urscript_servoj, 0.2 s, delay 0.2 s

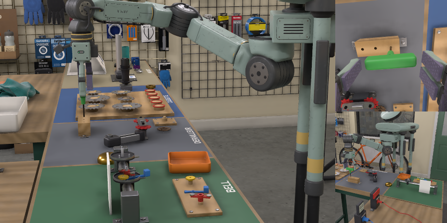R joints 38 113 -87 80 -68 96 33, 787 46 127, 0 0 -100, 19 -98 0, 90. Torso joints 611. Base. Camera 309 1680 452, 13 -96 -23, -99 -13 -1
servoj([0.6675, 1.9675, -1.5210, 1.4044, -1.1869, 1.6823, 0.5817])
rq_move(64)
set_torso([0.611])
set_base([0.000, 0.000, 0.0000])

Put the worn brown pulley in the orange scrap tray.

servoj([0.7111, 2.0051, -1.4564, 1.4567, -1.1486, 1.7235, 0.5076])
rq_move(128)
set_base([0.000, 0.000, 0.0001])
